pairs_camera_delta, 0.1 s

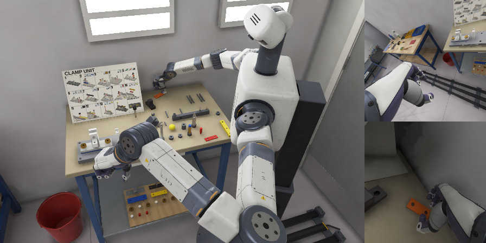R -152 -199 1799, -1 78 62, -72 -44 54, 27, tips 17 18 107, 16 76 108, 6 43 74, -10 40 66, -22 39 59. L -194 158 792, -2 77 63, 93 25 -28, 25, tips 15 -19 125, 15 -75 125, 7 -43 74, -10 -40 66, -22 -39 60. Base. Camera 1015, 2 -77 -63

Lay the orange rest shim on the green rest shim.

R: position x=+0 y=+7 z=+5 rotation rx=+0.5 ry=+0.3 rz=+0.0 grip=+1 thumb thumb_x=+0 thumb_y=+0 thumb_z=+0 middle middle_x=+0 middle_y=+0 middle_z=+0 ring ring_x=+0 ring_y=+1 ring_z=-1 little little_x=+0 little_y=+0 little_z=+0 | L: position x=+0 y=+0 z=+0 grip=+1 thumb thumb_x=+0 thumb_y=+0 thumb_z=+0 index index_x=+0 index_y=+0 index_z=+0 middle middle_x=+0 middle_y=+0 middle_z=+0 ring ring_x=+0 ring_y=+0 ring_z=+0 little little_x=+0 little_y=+0 little_z=+0 | base forward=+0 left=+0 turn_left=+0.0
